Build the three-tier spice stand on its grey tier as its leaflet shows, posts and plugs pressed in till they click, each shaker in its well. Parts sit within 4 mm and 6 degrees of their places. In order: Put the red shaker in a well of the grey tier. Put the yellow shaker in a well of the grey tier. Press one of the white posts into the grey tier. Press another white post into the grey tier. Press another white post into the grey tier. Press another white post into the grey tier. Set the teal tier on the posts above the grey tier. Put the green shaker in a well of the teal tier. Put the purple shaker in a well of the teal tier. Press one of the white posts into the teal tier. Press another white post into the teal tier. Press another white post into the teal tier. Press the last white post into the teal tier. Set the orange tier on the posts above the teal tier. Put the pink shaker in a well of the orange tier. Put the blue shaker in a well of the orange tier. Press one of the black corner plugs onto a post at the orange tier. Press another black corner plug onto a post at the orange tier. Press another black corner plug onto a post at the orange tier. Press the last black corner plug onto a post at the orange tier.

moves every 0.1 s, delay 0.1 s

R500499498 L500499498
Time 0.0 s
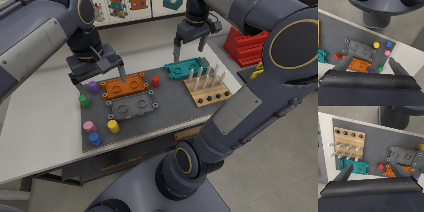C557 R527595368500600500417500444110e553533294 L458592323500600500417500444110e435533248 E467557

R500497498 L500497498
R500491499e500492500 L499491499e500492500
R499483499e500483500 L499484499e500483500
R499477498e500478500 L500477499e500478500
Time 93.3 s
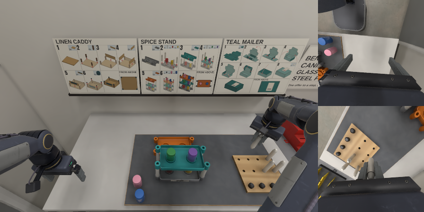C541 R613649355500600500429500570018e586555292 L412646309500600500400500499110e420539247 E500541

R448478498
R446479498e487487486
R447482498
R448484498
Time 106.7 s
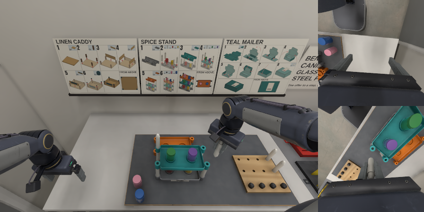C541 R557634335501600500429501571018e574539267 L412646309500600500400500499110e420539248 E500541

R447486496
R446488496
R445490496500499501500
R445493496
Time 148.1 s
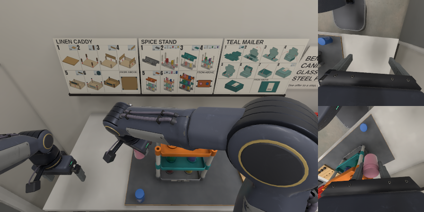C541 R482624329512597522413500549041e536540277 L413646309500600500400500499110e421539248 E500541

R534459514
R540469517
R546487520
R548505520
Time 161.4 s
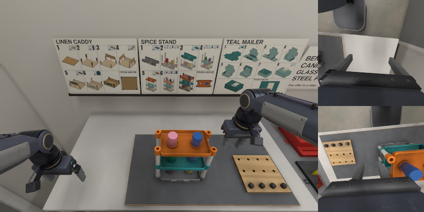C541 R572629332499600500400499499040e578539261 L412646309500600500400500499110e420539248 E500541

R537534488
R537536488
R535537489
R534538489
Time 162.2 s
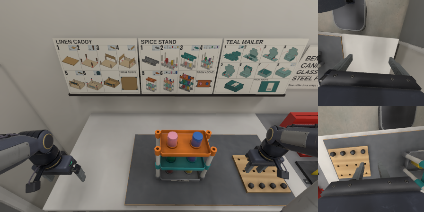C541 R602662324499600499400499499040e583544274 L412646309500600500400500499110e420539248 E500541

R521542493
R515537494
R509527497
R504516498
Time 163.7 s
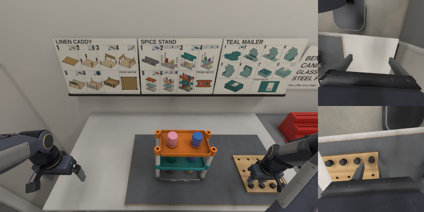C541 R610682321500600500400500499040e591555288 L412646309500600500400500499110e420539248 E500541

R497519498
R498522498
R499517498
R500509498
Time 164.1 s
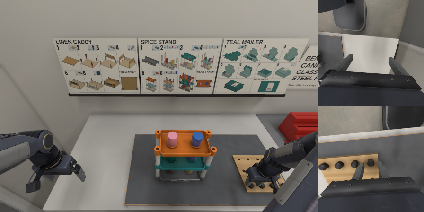C541 R609688321500600500400500499040e593559292 L412646309500600500400500499110e420539248 E500541

hold
hold
R500499500500500500460
hold
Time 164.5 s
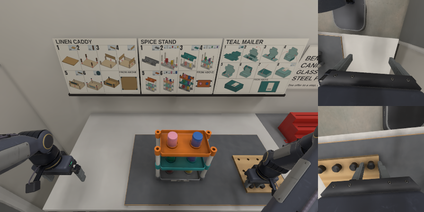C541 R609691321500600500400500499040e594560293 L412646309500600500400500499110e420539248 E500541

hold
hold
hold
hold
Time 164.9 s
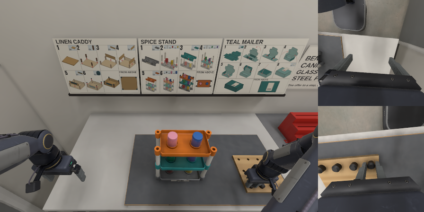C541 R609690321499600500400499499022e594560293 L412646309500600500400500499110e420539248 E500541

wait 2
R499498499
R499487499
R500474499
R498459499
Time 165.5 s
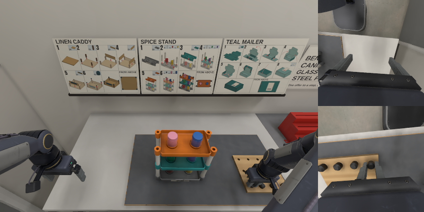C541 R609687321500600500400500499022e593559292 L412646309500600500400500499110e420539247 E500541

R496449500
R492444502
R488444503
R484447504
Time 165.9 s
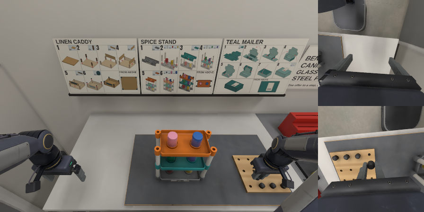C541 R607666322500600501400500499022e586548279 L412646309500600500400500499110e420539248 E500541

R480447505
R475449506
R470452507
R465456509
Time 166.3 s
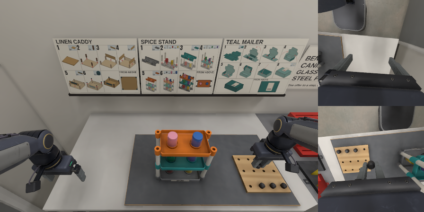C541 R598644324500600500400500499022e581541264 L412646309500600500400500499110e420539248 E500541

R462459510
R459463511
R456466512
R453470513
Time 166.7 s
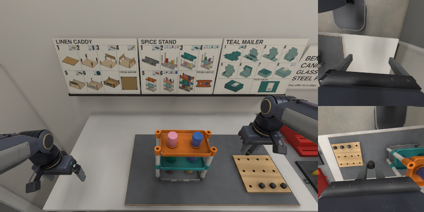C541 R582627329500600500400500499022e579539256 L412646309500600500400500499110e420539248 E500541

R451474514
R449478514
R449482513
R448485514
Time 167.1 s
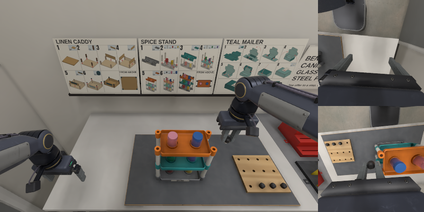C541 R561616335500600500400500499022e577539259 L412646309500600500400500499110e420539248 E500541

R447488514
R445491514
R446493514
R446496515
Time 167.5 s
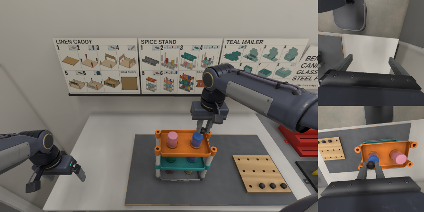C541 R538612341500600500400500499022e572539270 L412646309500600500400500499110e420539248 E500541

R446500515
R446504514
R447507514
R450512513
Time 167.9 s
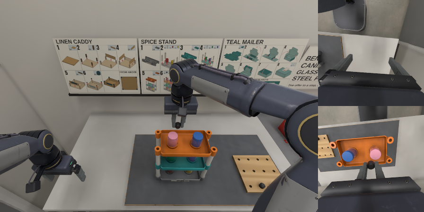C541 R514612347500600500400500499022e562541283 L412646309500600500400500499110e420539248 E500541

R456517511
R470518508
R485517504
R495510501500500501500
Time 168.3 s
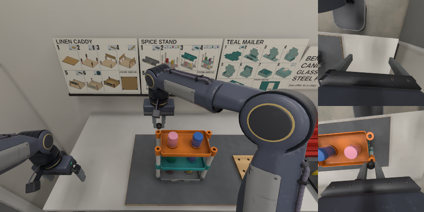C541 R498619352500600500400500499022e550546293 L413646309500600500400500499110e421539247 E500541

hold
hold
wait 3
R502499499
hold
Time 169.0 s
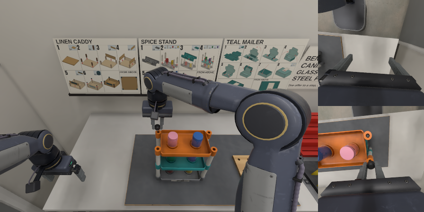C541 R497621352500600500400500499022e548547295 L412646309500600500400500499110e420539247 E500541

hold
hold
R503501500
R504503501
R503505501
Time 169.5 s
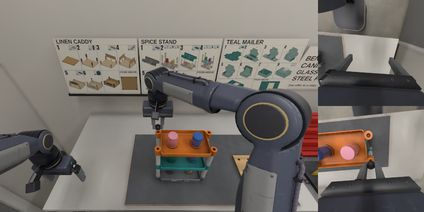C541 R498622352500600500400500499022e549547295 L412646309500600500400500499110e421539247 E500541

R502507499
R501510499
R501512499
R501513499
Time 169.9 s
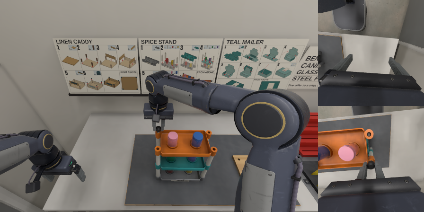C541 R498626353500600500400500499022e549547295 L412646309500600500400500499110e420539247 E500541

R501513499
R501510499
R502510499
hold
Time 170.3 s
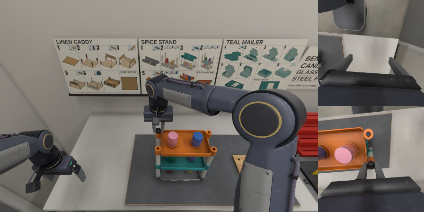C541 R498628353499600500400499499022e548548297 L412646309500600500400500499110e420539248 E500541

hold
R502504499
R502498499
R502497499
hold
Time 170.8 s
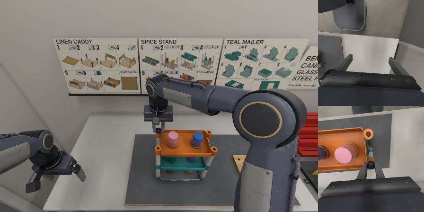C541 R498628353499600500400499499022e548548296 L412646309500600500400500499110e421539248 E500541

R501497498
hold
hold
hold
R501501498
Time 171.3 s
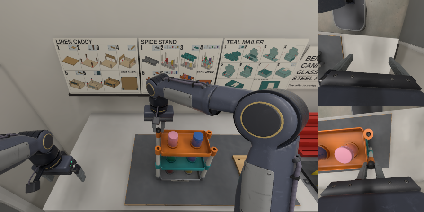C541 R498628353499600500400499499022e549547296 L412646309500600500400500499110e420539247 E500541

R501503498500500499515
hold
R501502499
hold
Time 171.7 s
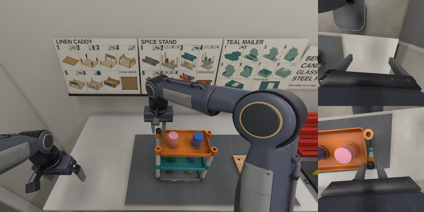C541 R498628353500600500400500499037e548547296 L412646309500600500400500499110e420539247 E500541

R501498499
R502487499
R505475498500500500503
R518467494
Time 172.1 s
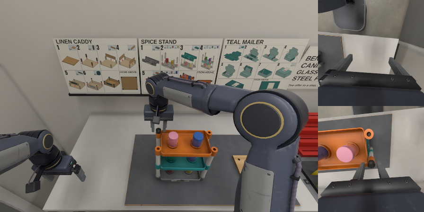C541 R499625353500600500400500499040e548547296 L412646309500600500400500499110e421539247 E500541

R533465490
R546474487
R554485486
R557495485
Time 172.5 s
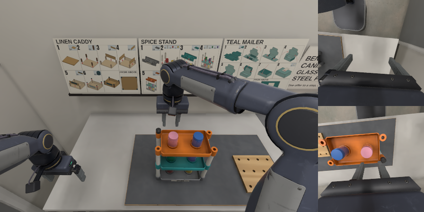C541 R513613349500600500400500499040e557543287 L412646309500600500400500499110e420539247 E500541

R556501485
R556505484
R556508484
R554511485
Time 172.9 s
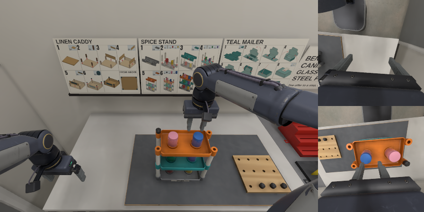C541 R537614343500600500400500499040e569540275 L412646309500600500400500499110e420539248 E500541

R554513486
R554515485
R553517485
R552519486
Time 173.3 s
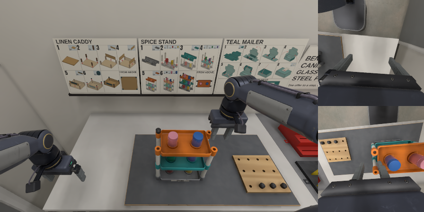C541 R560621337500600500400500499040e576540265 L412646309500600500400500499110e420539248 E500541

R551521486
R551524486
R550526486
R548527486
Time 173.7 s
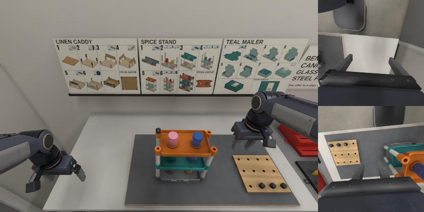C541 R582630332500600500400500499040e579540261 L412646309500600500400500499110e420539248 E500541

R547529486
R546532487
R543534488
R540537489
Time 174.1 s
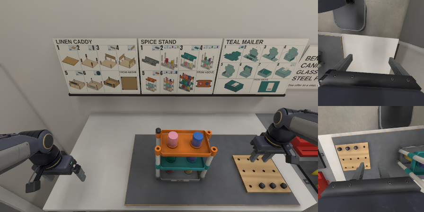C541 R602644327500600499400500499040e581541265 L412646309500600500400500499110e420539248 E500541

R539540489
R534543491
R530547491
R522547494
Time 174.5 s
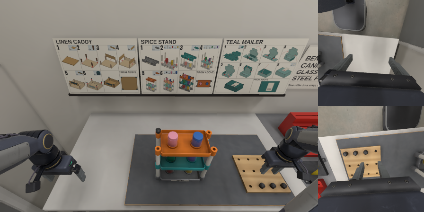C541 R618662323499600499400499499040e587547276 L412646309500600500400500499110e420539248 E500541

R516546495
R508537497
R503525498
R500512499
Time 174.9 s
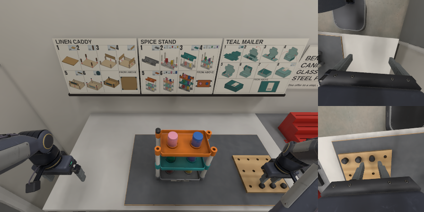C541 R623680322500600499400500499040e595557286 L412646309500600500400500499110e420539248 E500541

R500503499
hold
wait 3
R498499499
hold
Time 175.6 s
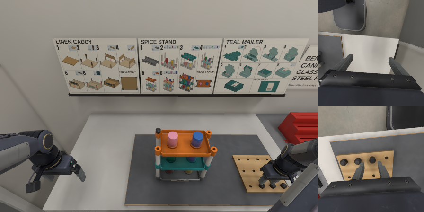C541 R624682322500600500400500499040e596558288 L412646309500600500400500499110e420539248 E500541

hold
hold
R498508498
R496517498
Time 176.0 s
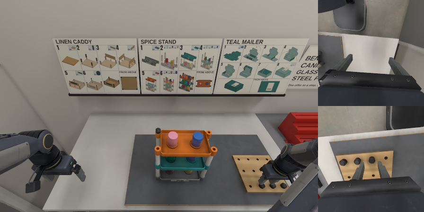C541 R623682322500600500400500499040e596558288 L412646309500600500400500499110e420539248 E500541

R496521498
R499516499
R499510499
hold
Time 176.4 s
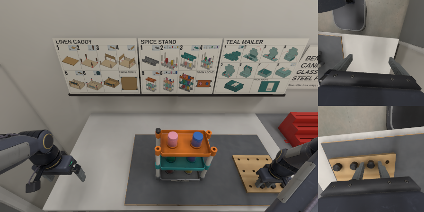C541 R622690321500600499400500499040e598563291 L412646309500600500400500499110e420539248 E500541

hold
R500499499501500500460
R500499499
hold
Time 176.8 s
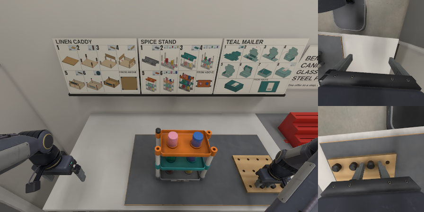C541 R622691321500600500400500499040e599563292 L412646309500600500400500499110e420539248 E500541

hold
hold
hold
R500497499
R500487499
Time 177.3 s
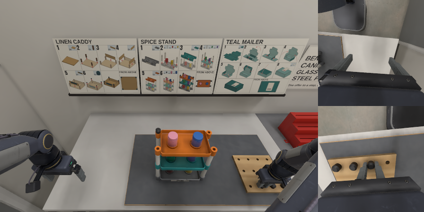C541 R622690321500600500400500499022e599563291 L412646309500600500400500499110e420539248 E500541

R499475499
R497460499
R493449500
R488446500
